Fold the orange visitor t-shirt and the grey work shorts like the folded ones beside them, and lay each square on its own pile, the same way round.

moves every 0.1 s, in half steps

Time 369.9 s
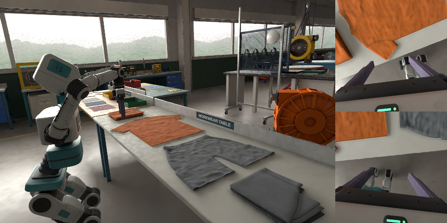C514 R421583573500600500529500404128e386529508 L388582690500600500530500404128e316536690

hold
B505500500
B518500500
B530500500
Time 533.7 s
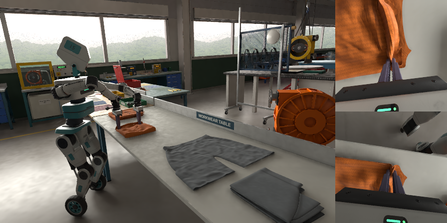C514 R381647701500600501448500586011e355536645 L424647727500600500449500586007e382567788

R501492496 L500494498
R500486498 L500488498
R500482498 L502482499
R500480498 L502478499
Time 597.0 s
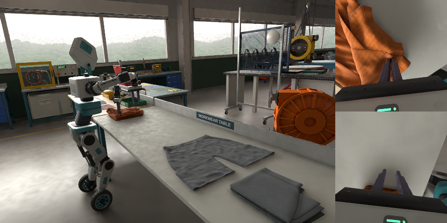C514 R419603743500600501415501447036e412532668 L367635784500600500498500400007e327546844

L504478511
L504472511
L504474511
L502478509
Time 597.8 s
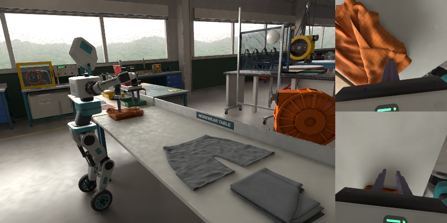C514 R419603743500600501415501447036e412532668 L367628787500600500497500400000e325542846

L500498500500496500507
L498494501500492500514
L496490501500484500500
L493490503500478500528
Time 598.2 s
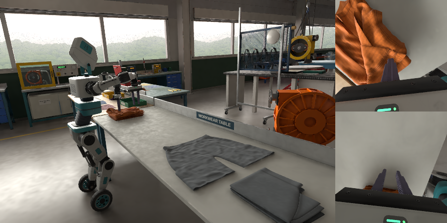C514 R419603743500600501415501447036e412532668 L367627787500600500506500400005e324542846

L491490502500470500500
L491492502500466500526
L491494502500464500500
L491496502498464500509
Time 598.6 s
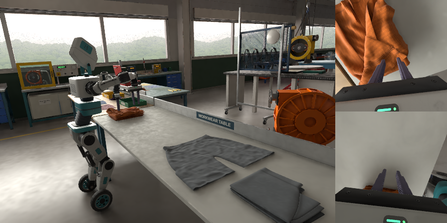C514 R419603743500600501415501447036e412532668 L365625788500600500531500405051e323540848

L492500500498464500500
L492504498500464500503e498494501
L490512498500464500500e500494498
L488518497500466500500
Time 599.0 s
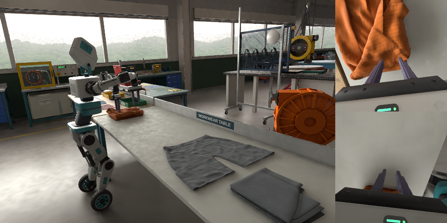C514 R419603743500600501415501447036e412532668 L363627788501600500556500417054e322540848

L492524498500470502500
L497526497500476500500
L500526500500486500500
L498524500
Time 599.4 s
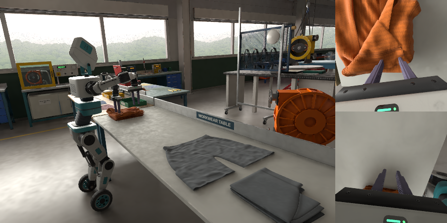C514 R419603743500600501415501447036e412532668 L362632787500600500567500426054e323542848

L500518500
L500512500
L500506500
hold
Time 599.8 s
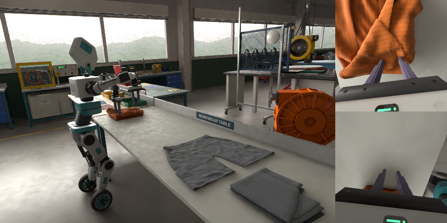C514 R419603743500600501415501447036e412532668 L362634787500600500567500426054e324544848

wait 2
L500502500
L500506500
L500510500
L500510500
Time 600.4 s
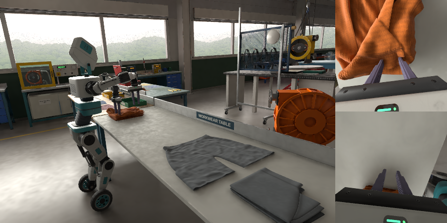C514 R419603743500600501415501447036e412532668 L362636787500600500567500426054e324544848

L500508500
L500508500
L500508500
hold
L500508502
hold
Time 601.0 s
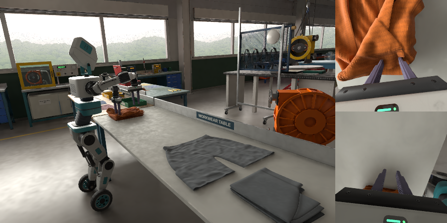C514 R419603743501600501415501447036e412532668 L362636787500600500567500426055e324545848

hold
hold
L500508500500500500496
hold
L500508502500500500496
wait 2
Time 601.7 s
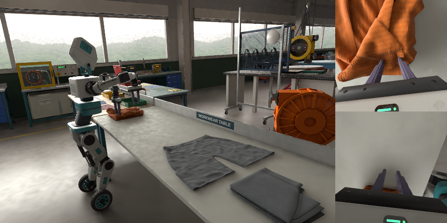C514 R419603743501600501415501447036e412532668 L362637787501600500567499426052e324545848

hold
L500508502500500500493
hold
hold
hold
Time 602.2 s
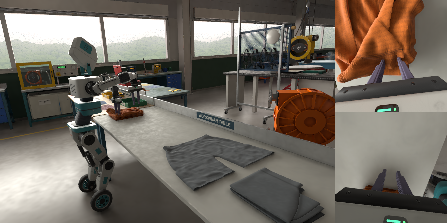C514 R419603743501600501415501447036e412532668 L362637787501600499567499426046e324545848

L498510500501498502494
hold
L498508501
hold
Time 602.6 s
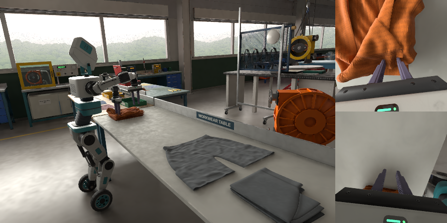C514 R419603743501600501415501447036e412532668 L362637787500600500568500426041e324545847

L498508501500500500493
hold
hold
L498510501
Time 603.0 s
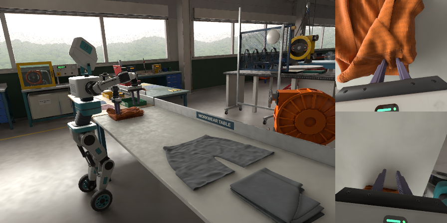C514 R419603743501600501415501447036e412532668 L362637787501600500568499426036e324545848

L498510501500500502494
hold
hold
L498508501
L498508501502500500493
